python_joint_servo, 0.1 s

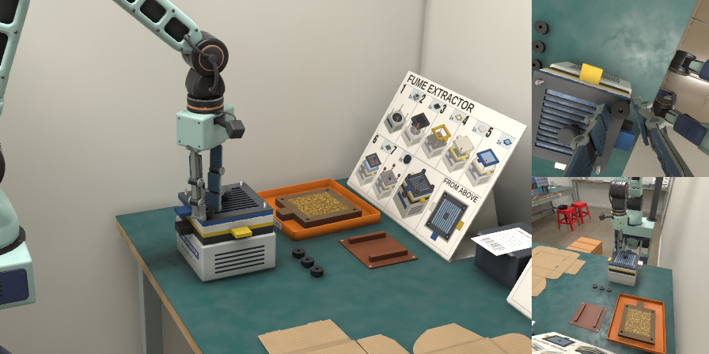R joints 3 13 3 119 0 48 -124, 427 -4 155, 0 0 -100, -83 -56 0, 35. Torso joints 326. Base. Camera -48 -1366 806, 37 85 -38, 92 -39 1
arm.servo_j([0.052, 0.228, 0.044, 2.076, -0.008, 0.839, -2.173])
arm.gripper.move(0.035)
torso.move(0.326)
base.move(0.000, 0.000, 0.000)

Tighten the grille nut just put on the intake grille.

arm.servo_j([0.113, 0.230, 0.114, 2.075, -0.032, 0.842, -2.594])
